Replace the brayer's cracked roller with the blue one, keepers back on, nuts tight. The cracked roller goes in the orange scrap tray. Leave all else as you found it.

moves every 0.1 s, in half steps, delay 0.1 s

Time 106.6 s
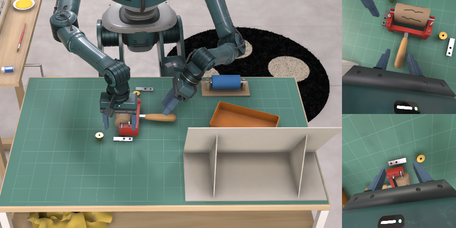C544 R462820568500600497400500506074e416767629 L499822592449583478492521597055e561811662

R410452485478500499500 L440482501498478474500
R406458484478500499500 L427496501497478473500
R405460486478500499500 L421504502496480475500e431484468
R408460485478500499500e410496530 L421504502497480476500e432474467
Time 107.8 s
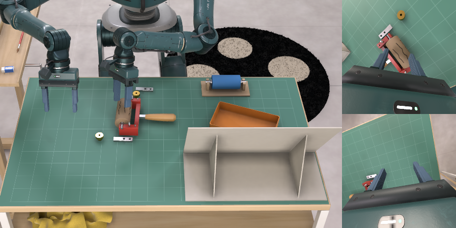C544 R421801563500593463400503506074e377762642 L466821594495593463427522564055e534791646

L500500500506396542500e499504502
R500500500 L499500502506402540500e500502500
L500500500503438524500
hold
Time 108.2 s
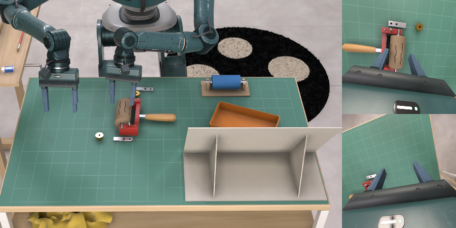C544 R421801563500593463400502506074e377762642 L466821594495593463400497506055e534792646

hold
L499500502500500500500
hold
L500500500
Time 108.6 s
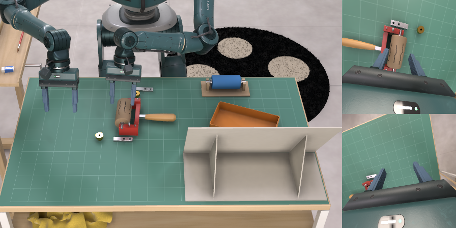C544 R422801563500593463400503506074e377762642 L466821594495593463400497505055e534792646

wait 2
L502522496500498500500
L504544493
L504550493500498500500
L503540495500498500500
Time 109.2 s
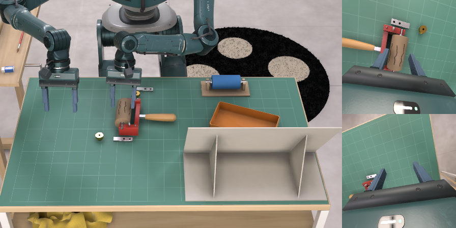C544 R422801563500593463400503506074e377762642 L467827593496593463400497504055e534795647

L501534498
L500528500
L500516500
hold
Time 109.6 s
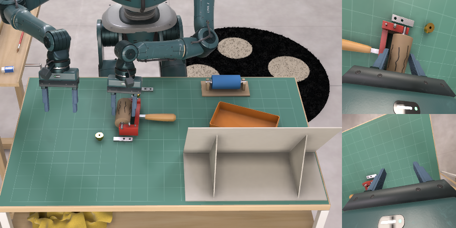C544 R422801563500593463400503506074e377762642 L467833592496593463400497503055e534797648

hold
L500500500500500500460
L500500500500500500460
L500500500500500500460
L500500500500500500490
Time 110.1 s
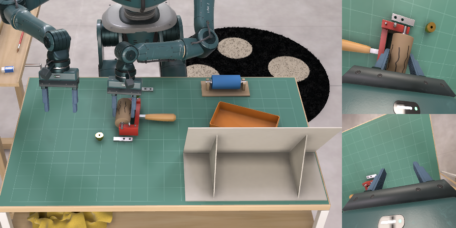C544 R421801563500593463400503506074e377762642 L467833592496593463400497503049e534798648

L500500500500500500490
L503498499500500500490
L503494499
L503484499
L502476501
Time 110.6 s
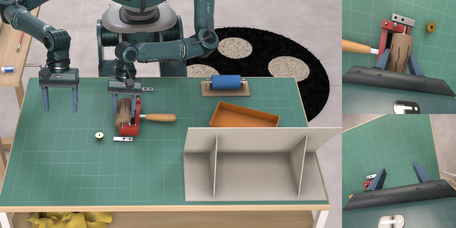C544 R422801563500593463400503506074e377762642 L467833592496593463400497503049e535797648

L499466502
L499460502
L500458500
L500464500
